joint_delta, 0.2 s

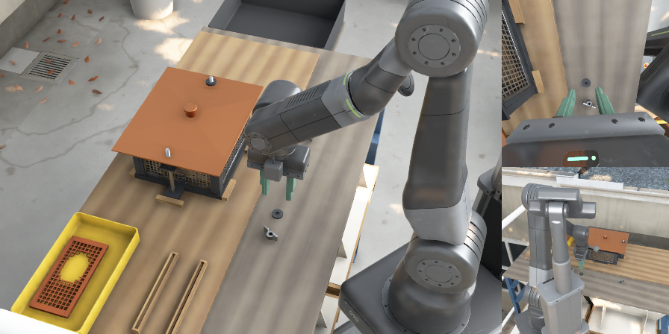R joints 57 19 112 0 49 85, 185 -317 923, 0 0 -100, -61 79 0, 38. Torso joints 418. Camera 689 357 1894, -37 -57 -73, -83 55 -1

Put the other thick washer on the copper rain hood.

R497523517502459501500
